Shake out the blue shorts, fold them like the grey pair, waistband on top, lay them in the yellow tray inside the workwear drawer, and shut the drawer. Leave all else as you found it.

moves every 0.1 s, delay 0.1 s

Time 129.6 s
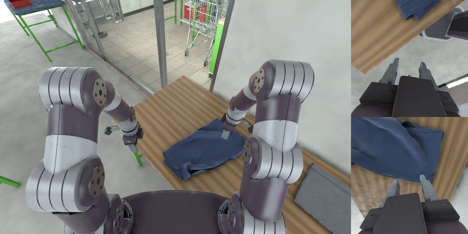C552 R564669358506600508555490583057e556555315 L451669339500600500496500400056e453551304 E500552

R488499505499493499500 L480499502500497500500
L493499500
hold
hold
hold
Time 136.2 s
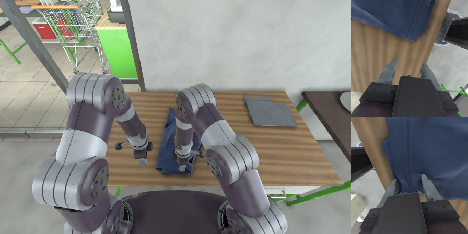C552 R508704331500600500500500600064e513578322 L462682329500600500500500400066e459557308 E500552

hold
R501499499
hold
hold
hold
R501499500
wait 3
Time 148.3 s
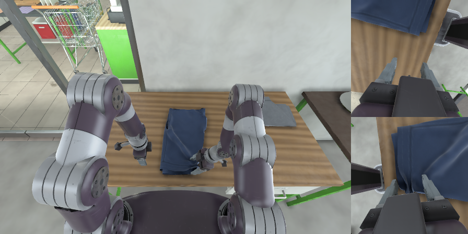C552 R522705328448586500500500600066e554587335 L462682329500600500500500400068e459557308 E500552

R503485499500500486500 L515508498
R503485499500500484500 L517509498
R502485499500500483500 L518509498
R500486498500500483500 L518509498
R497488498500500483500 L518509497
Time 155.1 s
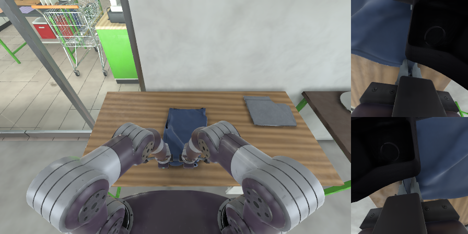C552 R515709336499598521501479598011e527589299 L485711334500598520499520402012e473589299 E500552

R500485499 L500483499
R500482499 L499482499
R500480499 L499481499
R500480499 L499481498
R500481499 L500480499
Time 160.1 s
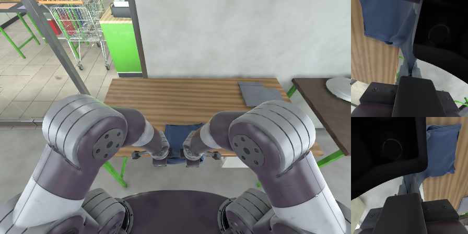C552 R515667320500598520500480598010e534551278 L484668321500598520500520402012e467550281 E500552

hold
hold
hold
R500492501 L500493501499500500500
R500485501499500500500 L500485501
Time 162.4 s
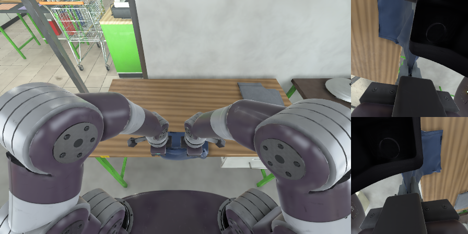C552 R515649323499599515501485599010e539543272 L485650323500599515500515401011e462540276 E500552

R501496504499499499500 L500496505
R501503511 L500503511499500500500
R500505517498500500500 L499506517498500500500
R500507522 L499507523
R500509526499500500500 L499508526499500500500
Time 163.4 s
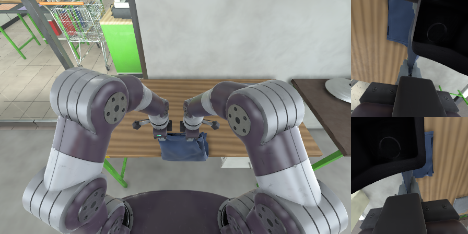C552 R515655343500600509500491600010e534549290 L484656342500600509500509400011e466545293 E500552

R500511522499500500500 L500511523
R500512522499500500500 L500511523499500500500
R500512523499500500500 L500511523499500500500
R500513522 L499513522499500500500
R500514522499500500500 L499513522499500500500
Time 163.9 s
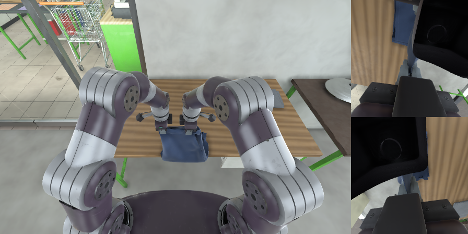C552 R515661355500600506500494600010e532556302 L485663355500600506501506400011e469553305 E500552

R500514521 L500514521
R501514521499500500500 L500514521499500500500
R501516520499500500500 L500515520
R500517520499500500500 L499516520499500500500
R500517519499500500500 L499517520499500500500
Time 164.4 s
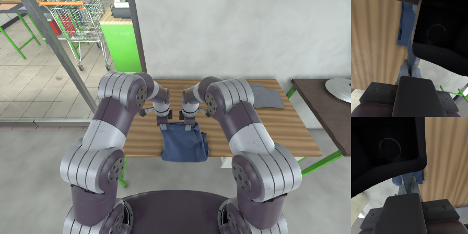C552 R515670366500600503500497600010e530566313 L485671366500600503500503400011e470563316 E500552

R500517519499500500500 L500517519499500500500
R500518518499500500500 L500518518499500500500
R500519517499500500500 L499518517
R500519515 L499518516500501500500
R500519515 L500518516
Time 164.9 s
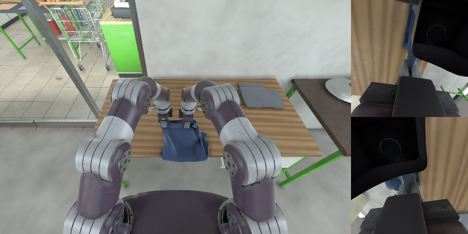C552 R515679376500600500500500600010e529578322 L484681376500600500500500400011e471575325 E500552

R501519514 L500519515500500500500
R501519514 L500519514
R500520513 L500519513
R500520512 L499520512
R500520510 L499520510
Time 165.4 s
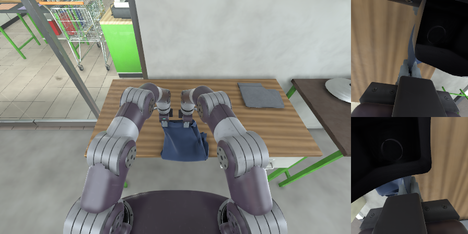C552 R515690384500600500500500600010e529590329 L485691383500600499500499400011e471588331 E500552

R500519509 L500519509
R500519506 L500519507
R501519505 L500518506
R501519504 L500518504
R500517503 L500517503
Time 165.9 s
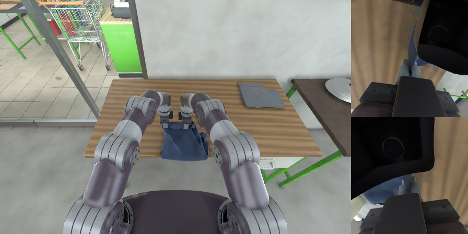C552 R515700388500600500500500600010e529602332 L485702388500600499500499400011e471600334 E500552

R500511501 L500511502
hold
hold
hold
hold
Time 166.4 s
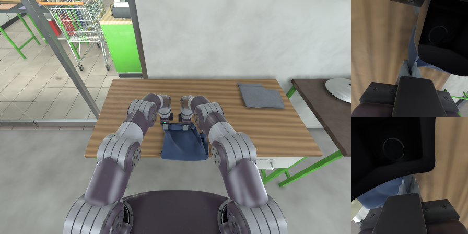C552 R515704389500600501500499600010e529607333 L485706389500600500500500400011e471605335 E500552

hold
hold
R500500499500500500537 L499499499500500500536
hold
hold
hold
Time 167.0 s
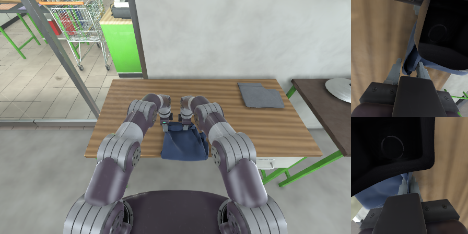C552 R515705389500600500500500600023e529608333 L484706389500600499500499400047e471606335 E500552

hold
hold
hold
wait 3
L501498498
hold
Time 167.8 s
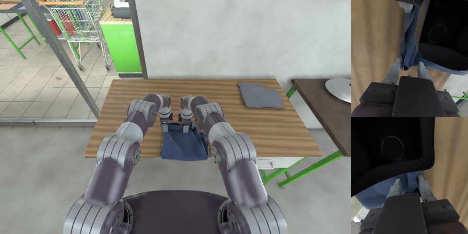C552 R515705389500600500500500600047e529608333 L485706389500600499500499400047e471605335 E500552

hold
hold
R499498510503500500500 L500499507503500500500
R499497522507500500500 L500498515506500500500
R499496527510500500500 L500497519507500500500
R500495527511500500500 L500496521508500500500
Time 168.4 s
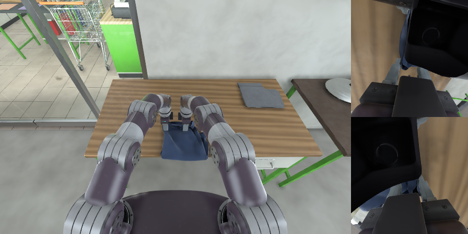C552 R515704394500600505500495600047e529610334 L485706392500600503500503400047e471606335 E500552

R502492527511500500500 L500496520508500500500
R504488528511500500500 L499494520509500500500
R506483528511500500500 L498493520509500500500
R506478527511500500500 L498490520508500500500
R505476519510500500500 L498487520508500500500
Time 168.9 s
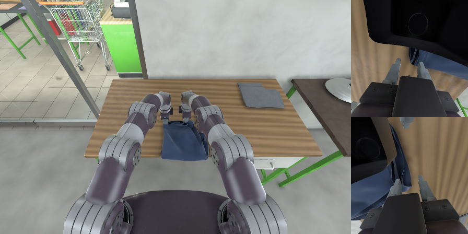C552 R517700409500597523500477597047e530612335 L484703403500598518500518402046e471609336 E500552

R503478510508500500500 L497483521509500500500
R504480503 L495480517509500500500
R507482498 L493479513508500500500
R511484494499500500500 L492481508505500500500
R514484493 L491483503
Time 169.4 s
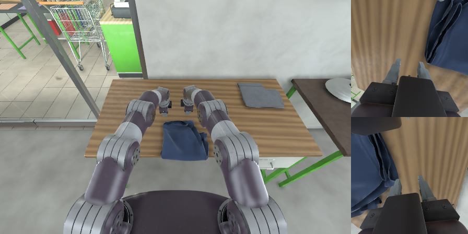C552 R519689414500594534500466594047e531603334 L482695414500595532500532405046e469605336 E500552

R518485491499500500500 L490484499
R521485489499500500500 L488484497
R524486487 L487484495499500501500
R527486486499500500500 L487484493
R530488484498500500500 L487484491498500500500
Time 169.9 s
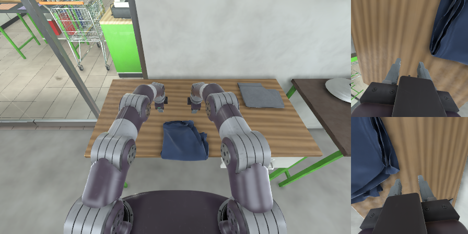C552 R529682410500594533500467594047e537592331 L477687414500594533500533406046e466597335 E500552

R531489482 L486485489
R532490480 L485485487
R534491480 L485486485499500500500
R535492479499500500500 L485487484
R535493478498500500500 L485488482498500500500
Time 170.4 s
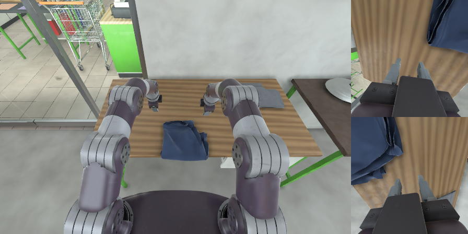C552 R546676401500595532500468595047e546581326 L469679409500595531500531405046e462586332 E500552

R534495477 L485488481
R531496479 L485489481
R519497486 L490493487
hold
R500500499
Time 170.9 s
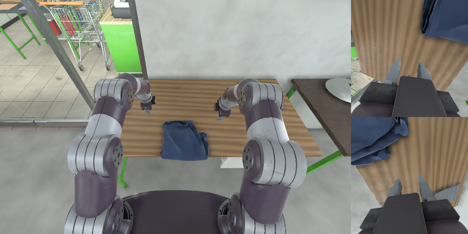C552 R562674391499595530500470595047e555574321 L462674401500595530500530405046e457576328 E500552

hold
hold
L500498498
R500498498
R500498498 L500498498
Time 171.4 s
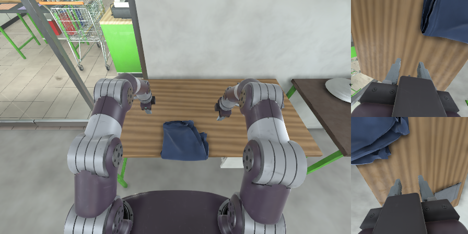C552 R562674391500595530500470595047e555575321 L462674400500595530500530405046e458576328 E500552

hold
R499499499
hold
hold
B498498500
B492492500
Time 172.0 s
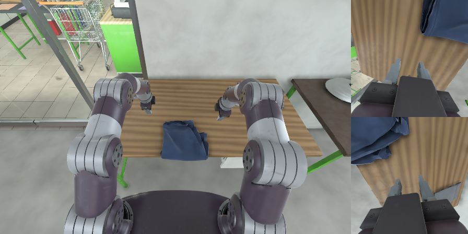C552 R562674391500595530500470595047e555574320 L462674400500596530500530404046e458576327 E500552

B484483501
L502497497 B476474501
B469466501
B463460501
B459455502
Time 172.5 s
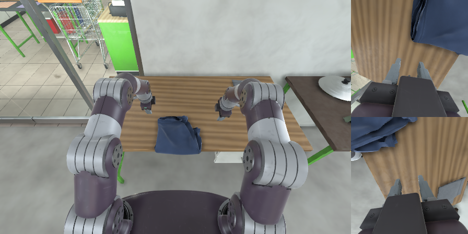C552 R562674390500595530500470595047e555574320 L462674400500595530500530405046e458576327 E500552

B456452502
B455451502
B455452501
B458454501
B462459501
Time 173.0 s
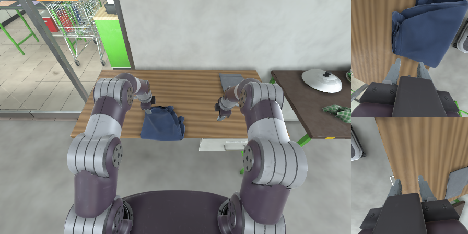C552 R562674391499595530500470595047e554574321 L462674401500595530500530405046e457576328 E500552

B468465501
B474473501
B482481501
B491490501
hold
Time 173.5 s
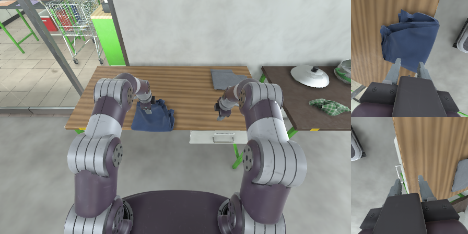C552 R561674392499595530500470595047e553575322 L461674401500595530500530405046e456577330 E500552

hold
hold
hold
hold
hold
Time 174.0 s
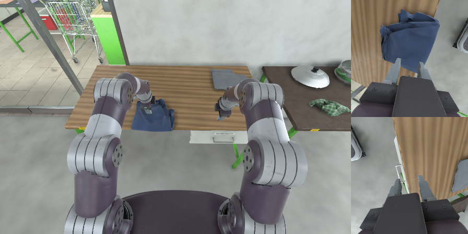C552 R562674391500595530500470595047e555574320 L462674400500595530500530405046e458576327 E500552

hold
hold
hold
hold
R503500490500500500510 L494496488501500500519
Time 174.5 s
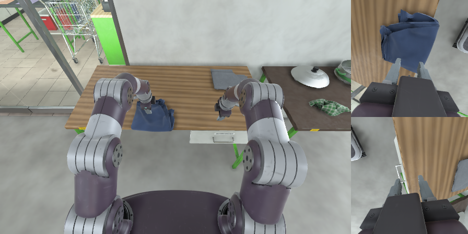C552 R562674391500595530500470595047e555574320 L462674400500595530500530405046e458576328 E500552

R507502482 L488494477
R509503477 L484493470502500500500
R509504475 L482493468502500500500
R509504474 L481492468502500500500
R510504474500501500500 L481492467
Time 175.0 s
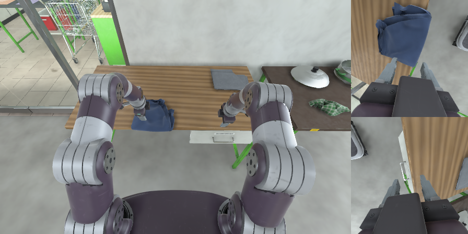C552 R566676381499595530500470595057e557572317 L455671388500594533500533406065e454567321 E500552

R510505474 L481492466501501500500
R510505473 L480492465502501500500
R510505473 L480493465502500500500
R510504473 L481493466501500500500
R510504474499501499500 L481493467501500500500
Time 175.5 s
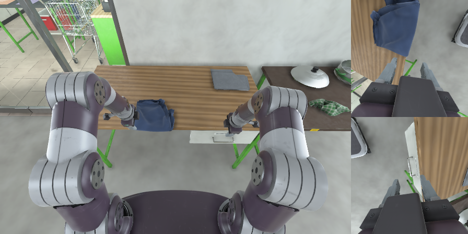C552 R571679368500595530500470595057e560569310 L445667371500593536499536407065e448557310 E500552

R510505475 L482493469502500500500
R509505477 L483493470
R508504479 L485494474501500500500
R505502487 L490497483
hold
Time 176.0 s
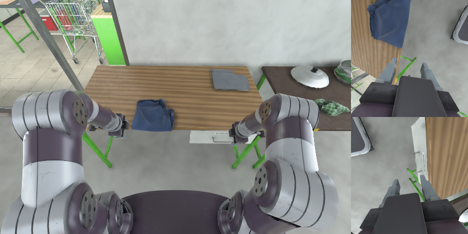C552 R576681357500595530501470595057e562569304 L436664356500592539499539408065e445555293 E500552

hold
hold
hold
hold
R500500498 L500500498
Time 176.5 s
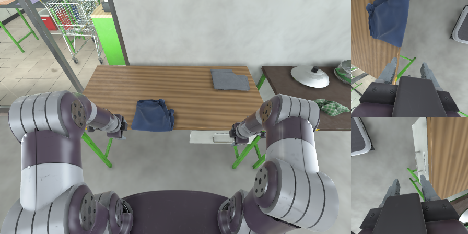C552 R576682356501596529501471596057e562569303 L436664356500592539499539408065e445555292 E500552

R500507499e500508500 L500507499e500509500
R500516499e500516500 L500516500e500517500
R499523499e500523501 L500523499e500524500
R500526499e500526501 L500526499e500526501
R500525499e500526501 L500525499e500526501
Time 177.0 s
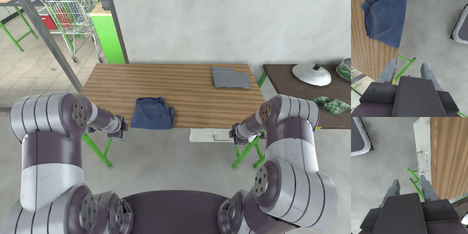C552 R576683356501596529501471596057e562570303 L436665356500592539499539408065e445556292 E500552

R500523499e500524500 L500523499e500525500
R500521499e500523500 L499522499e500523500
R500518499e500520499 L499518499e500520499
R500510499e499512498 L500510499e501513498
Re500505498 Le500505498
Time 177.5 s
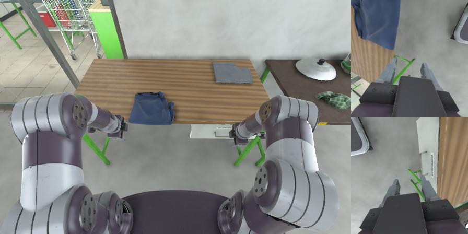C552 R576682356501596529501471596057e562570303 L436665356500592539499539408065e445556291 E500552

hold
hold
hold
hold
R500500499
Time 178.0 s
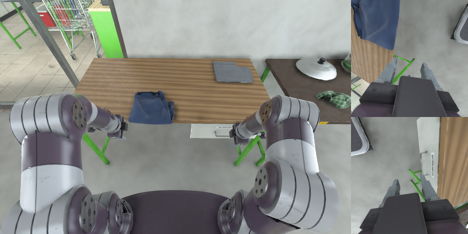C552 R576682356501596529501471596057e562570303 L436664356500592539499539408065e445556292 E500552

R505503500501501498500
R514509502502502495500
R524516504503502492500
R531522506504503489500
R536527507507503487500e514523519
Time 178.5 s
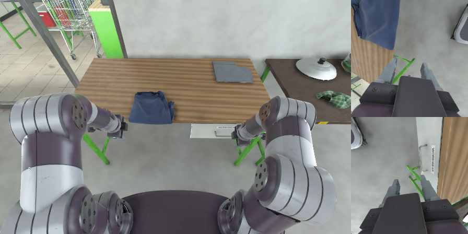C552 R583687358509594532501468595057e564573305 L436664356500592539499539408065e445556292 E500552

R537530509510502486500e516531518
R534532511514501487500e519537518
R528532513517499488500e520542518
R517533513520498492500e519548514 Le500500502
R506530513523496496500e519551510 Le500499503
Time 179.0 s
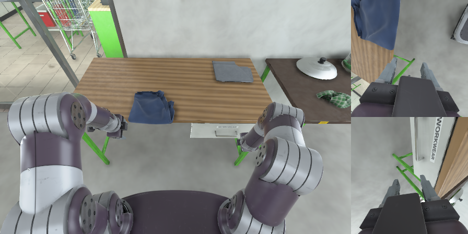C552 R600703364529581551493449585057e573588315 L436663356500592539499539408065e445555291 E500552

R495526512525493500500
R486520510526492503500e517552503 Le500500502
R479515506525492506500
R475511501524492509500
R473507496522492511500
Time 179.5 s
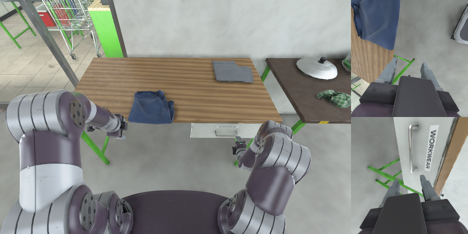C552 R595715370518553583488418555057e582614318 L436663356500592539499539408065e445554291 E500552

R474503492520493511500
R477500491516494510500
R482499491512496509500
R488499493508497506500
R494499496
